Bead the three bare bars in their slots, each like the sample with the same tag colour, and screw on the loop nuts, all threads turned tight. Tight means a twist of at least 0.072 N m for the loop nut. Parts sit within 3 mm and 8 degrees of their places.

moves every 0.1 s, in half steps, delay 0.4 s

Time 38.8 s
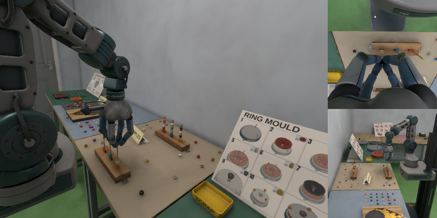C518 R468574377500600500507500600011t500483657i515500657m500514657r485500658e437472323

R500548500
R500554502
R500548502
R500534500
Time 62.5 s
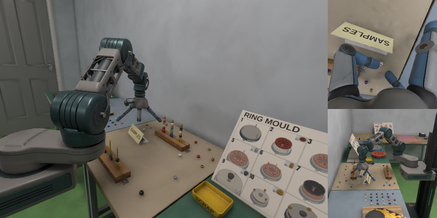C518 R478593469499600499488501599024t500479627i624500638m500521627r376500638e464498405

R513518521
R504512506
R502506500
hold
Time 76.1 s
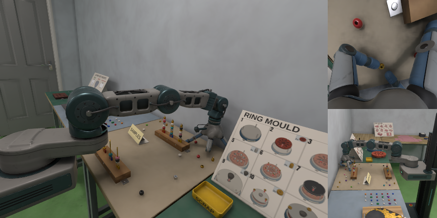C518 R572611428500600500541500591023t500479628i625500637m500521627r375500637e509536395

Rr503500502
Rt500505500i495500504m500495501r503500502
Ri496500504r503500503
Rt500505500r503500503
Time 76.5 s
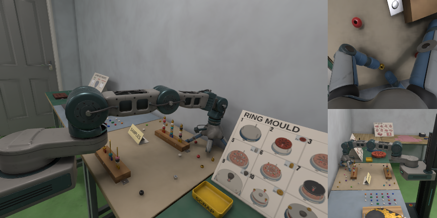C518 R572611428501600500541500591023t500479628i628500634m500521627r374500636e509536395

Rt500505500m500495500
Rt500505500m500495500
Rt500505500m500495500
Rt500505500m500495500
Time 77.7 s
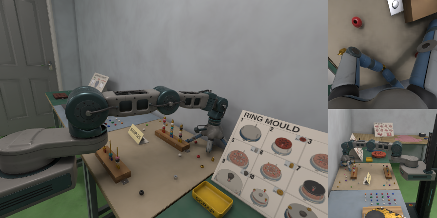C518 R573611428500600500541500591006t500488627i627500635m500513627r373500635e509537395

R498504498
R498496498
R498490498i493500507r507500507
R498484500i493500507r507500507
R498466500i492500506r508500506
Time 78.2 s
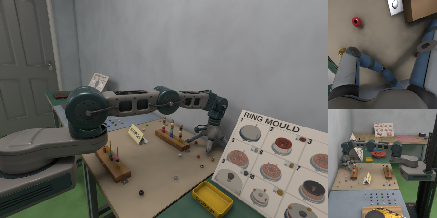C518 R573611428500600500541500591006t500488627i627500635m500513627r373500636e509537395

R498444500i492500506r508500506
R496420496i493500505r507500505
R492404496500498500500i493500505r507500505
R484396495500496500500i493500505r507500505
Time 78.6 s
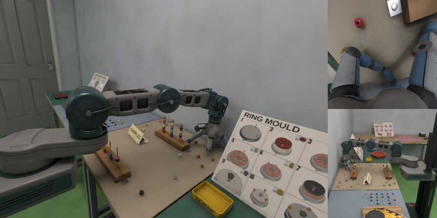C518 R572609428500600500541500591006t500488627i621500641m500513627r380500642e509535395

R476396493500494500500i493500505r507500505e485434481
R467400488500494502500i493500504r506500504e477430473
R457406484500494502500r503500502e470424467
R443420481500492502500i498500501r499500499e458418458
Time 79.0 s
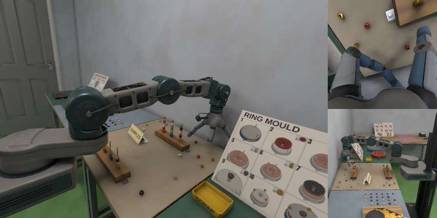C518 R572593427500600500540500591006t500488627i612500648m500513627r388500648e508525394

R429440475500492502500i497500501e448416450
R417468470500492502500i496500502r499500499e441422443
R407490470500492502500r502500501e435430441
R399500467500492502500i496500502r504500502e433438441
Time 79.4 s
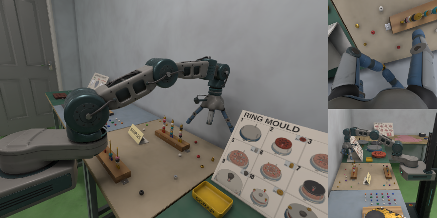C518 R565572425501600500537499593006t500488627i604500653m500513627r395500653e503509389

R398500465500492502500e433446441
R398500465500492502500r504500502
R398502465500492502500
R395504467498492502500r504500502
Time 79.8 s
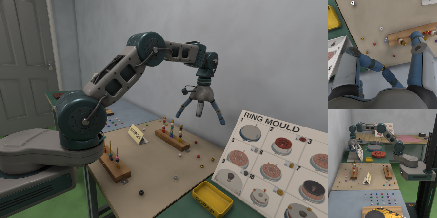C518 R548564420501600501531499595006t500488627i600500655m500513627r394500652e490492377

R396506465498492502500
R397506467500492504500
R398508465500492504500
R397510467500492502500
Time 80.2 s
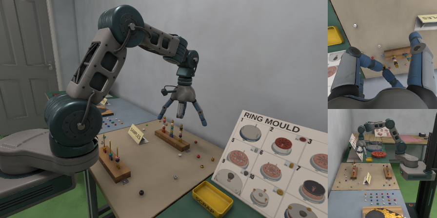C518 R524564411501600501525499597006t500488627i598500656m500513627r399500654e471479362

R397512467500492502500
R397514467500492502500
R398516465498492504500
R397520467498492504500
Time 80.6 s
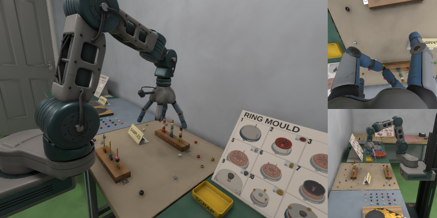C518 R502565404501600500519499598006t500488627i598500656m500513627r401500655e458474349

R399524469500492502500
R405530470500494502500
R415534472500494502500e487498473
R437536481500494502500e488496491
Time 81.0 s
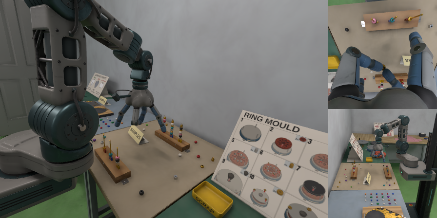C518 R483568397501600500514499599006t500488627i598500656m500513627r401500655e450472340

R455532486e490498506
R478526495500498504500e494500508
R492518500e496500510
hold
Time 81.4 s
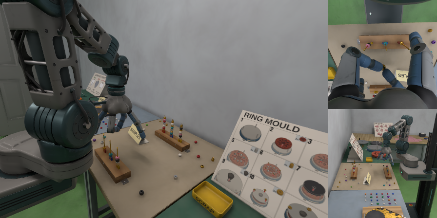C518 R462575390501600500509500600006t500488627i598500656m500513627r401500655e446472330

hold
hold
hold
hold
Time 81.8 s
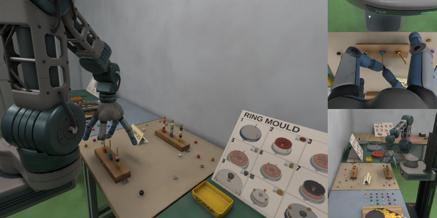C518 R457580389500600500508500600006t500488627i598500656m500513627r401500655e445472332

R500506500
R500512498
R500516498
R500518500
R500526500
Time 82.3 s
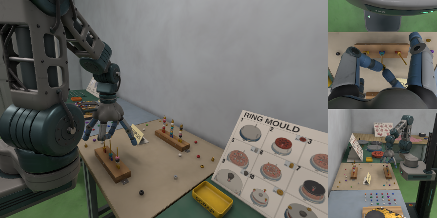C518 R457580389500600500508500600006t500488627i598500656m500513627r401500655e445472332

R500536500
R500546500e500508536
R500552500e500512540
R500546500
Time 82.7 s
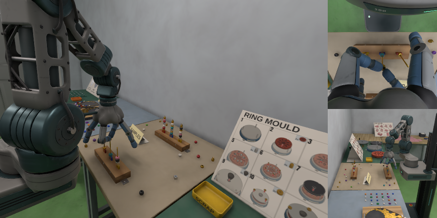C518 R457583389500600500508500600006t500488627i598500656m500513628r401500655e446472334

R500534500
R500516500
Rm500495496r502500500
R500500500
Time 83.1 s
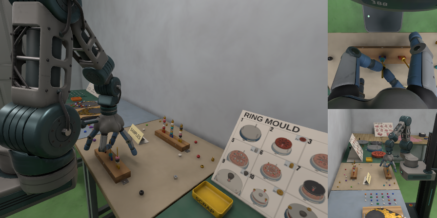C518 R457592389500600500508500600006t500488627i598500656m500513627r401500655e446474342

hold
Rt500502499m500497497
Rt500501499m500499499r499500500
R500502500t500499500m500501500
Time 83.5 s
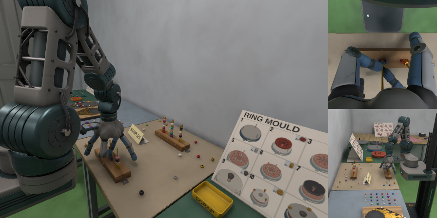C518 R457597389500600500508500600006t500488627i598500656m500513627r402500656e447475345

R500500502t500497500m500504500
R500496500t500494500m500506500
R500482500t500492500i513500493m500508500r488500493
R500466500i515500491r482500489
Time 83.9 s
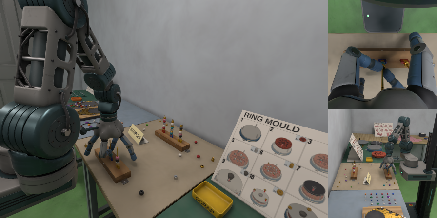C518 R457597389500600500508500600006t500488628i598500656m500513627r403500656e447475345

R500448500i515500491m500503500r482500489
R500440500i513500490r485500490
R500448500i512500490r489500492
R500462500i510500492r493500494
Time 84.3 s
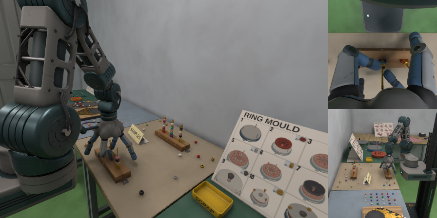C518 R457595389500600500508500600017t500482627i600500655m500518627r401500655e447474344

R500476500
R500486500r498500498
hold
hold
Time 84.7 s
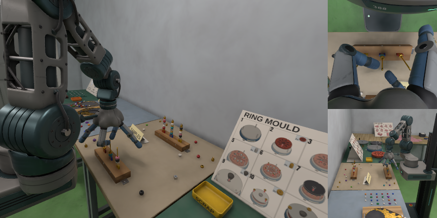C518 R457584389500600501508499600023t500479627i618500643m500521627r380500642e445472335

hold
Rt500498504i499500501m500502504r501500501
Rt500484520i492500507m500516520r508500507
Rt500461530i481500513m500543531r519500513
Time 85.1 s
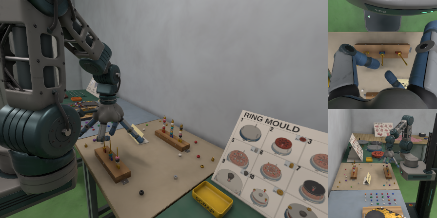C518 R457580389500600500508500600023t500479627i624500638m500521627r376500639e444472332

Rt500439525i474500516m500560526r526500516
Rt500446511i476500513m500554513r523500513
Rm500533502
Rt500486498m500519498
hold
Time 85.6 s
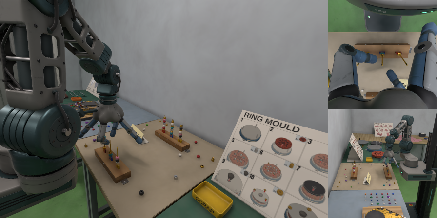C518 R457580389500600500508500600053t500463647i617500644m500535646r383500644e444472332

hold
R498480504t500511499i487500500m500490499r513500500
R496460508500502498500
R489454520500506498500t500510499i488500500m500490499r512500500
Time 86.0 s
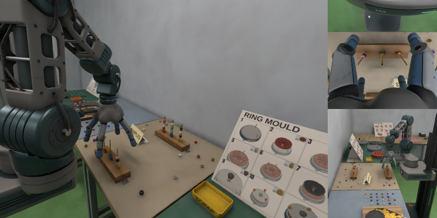C518 R457580389500600500508500600160t500409658i594500657m500588659r405500657e444472332

R483460529500510500500t500511500i488500500m500490499r511500500
R476472541500512502500t500512500i488500500m500489500r512500500
R472482545500514502500t500512500i488500500m500488500r512500500
R472494549498514500500t500511500i488500500m500488500r511500500
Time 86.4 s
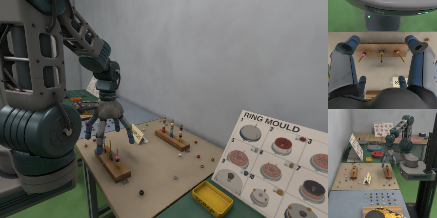C518 R457575390501600500509500600147t500417658i583500657m500583658r416500658e444472330

R472502551500512500500t500512500i488500500m500488500r511500500
R472508551500512500500t500512500i488500500m500488500r511500500
R472512547500514500500t500512500i488500500m500488500r511500500
R472518547502514500500t500512500i488500500m500488500r512500500
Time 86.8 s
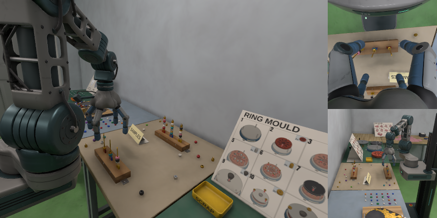C518 R452570397500600500517500599125t500429657i571500657m500573658r428500658e445472333

R472522547502512500500t500512500i488500500m500488500r512500500
R474526545502512500500t500512500i488500500m500488500r512500500
R476528543500512500500t500512500i488500500m500488500r512500500
R476532539500512502500t500512500i488500500m500488500r513500500
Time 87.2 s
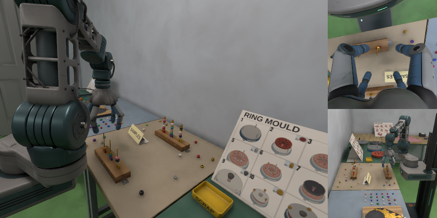C518 R446571408500600499527501596097t500444658i558500658m500559658r440500658e447473344

R478536539502514502500t500512500i488500500m500487500r513500500
R480540535502514500500t500511500i488500500m500487500r513500500
R483542531502512500500t500506500i489500500m500488500r512500500
R485546525502512500500t500504500i494500500m500494500r506500500
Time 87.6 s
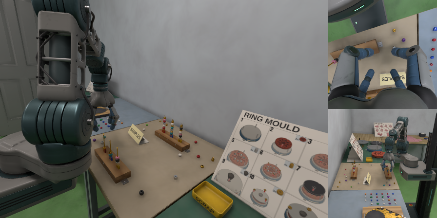C518 R441577417501600499536500593068t500458658i544500658m500546658r454500658e447475356

R487550521502510500500i499500499m500498499r502500499
R491548514500508500500t500506498i494500497m500494497r506500497
R496544508t500501500i499500500m500498500r502500500
R498530502
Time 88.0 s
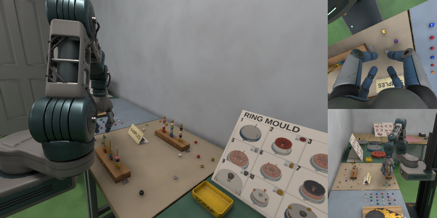C518 R436585425500600500545500589040t500472658i530500658m500531658r469500658e445478367

R500516500502500500500
R500506498
hold
R500500500
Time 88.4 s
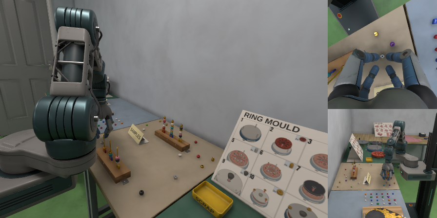C518 R434595429500600499550501586031t500476657i525500656m500526656r474500656e444482376

hold
hold
R500502500t500505500i495500500m500495500r506500500
hold
